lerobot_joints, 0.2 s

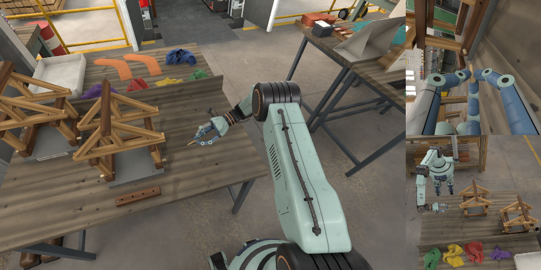R joints 16 67 70 60 90 42, 515 66 854, -16 93 -32, -14 -34 -93, 6, tips 0 -13 146, 8 4 146, -9 6 146. Torso joints 283. Base. Head -17 53. Camera 43 188 1526, 58 -18 -80, -30 -96 0
{"j1.pos": 15.6, "j2.pos": 67.2, "j3.pos": 69.9, "j4.pos": 60.0, "j5.pos": 90.0, "j6.pos": 42.4, "grip.pos": 4, "thumb_x.pos": 0.0, "thumb_y.pos": -12.7, "thumb_z.pos": 145.7, "index_x.pos": 8.4, "index_y.pos": 4.3, "index_z.pos": 145.7, "middle_x.pos": -9.0, "middle_y.pos": 5.6, "middle_z.pos": 145.6, "t1.pos": 282.8, "forward.pos": 0.0, "left.pos": 0.0, "turn_left.pos": 0.0, "pan.pos": -17.2, "tilt.pos": 52.7}

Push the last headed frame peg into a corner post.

{"j1.pos": 14.3, "j2.pos": 72.9, "j3.pos": 62.7, "j4.pos": 70.4, "j5.pos": 91.3, "j6.pos": 38.1, "grip.pos": 0, "thumb_x.pos": 0.0, "thumb_y.pos": 1.8, "thumb_z.pos": 137.5, "index_x.pos": -8.9, "index_y.pos": -6.2, "index_z.pos": 133.7, "middle_x.pos": 7.9, "middle_y.pos": -7.1, "middle_z.pos": 132.8, "t1.pos": 282.9, "forward.pos": 0.0, "left.pos": 0.2, "turn_left.pos": 0.0, "pan.pos": -17.1, "tilt.pos": 52.7}
